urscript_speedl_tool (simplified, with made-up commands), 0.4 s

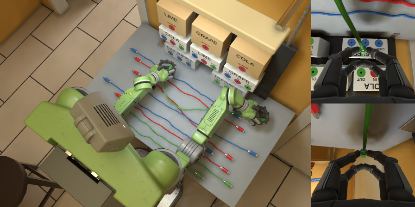R 397 1499 481, 72 64 -25, 32 0 95, 11, tips 18 -12 146, 18 15 146, -18 5 143, -18 -5 143. L -51 1436 761, 49 56 66, -80 0 60, 12, tips 19 14 146, 18 -14 146, -18 -5 143, -18 5 143. Base. Camera 1571, -8 93 36, 100 9 0

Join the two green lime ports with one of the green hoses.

right: speedl(in_tool([0.106, -0.001, -0.243, -0.81, 0.00, -0.67]), a=5)
right: rq_move(254)
right: set_thumb([0.000, 0.033, -0.024])
right: set_index([0.000, -0.040, -0.040])
right: set_middle([0.000, -0.044, -0.036])
right: set_ring([0.000, 0.041, -0.036])
left: speedl(in_tool([-0.075, -0.044, -0.091, -0.13, 0.00, -0.08]), a=5)
left: rq_move(255)
left: set_thumb([0.000, -0.007, -0.005])
left: set_index([0.000, 0.008, -0.009])
left: set_middle([0.000, 0.008, -0.006])
left: set_ring([0.000, -0.008, -0.006])
set_base([0.000, 0.000, 0.000])
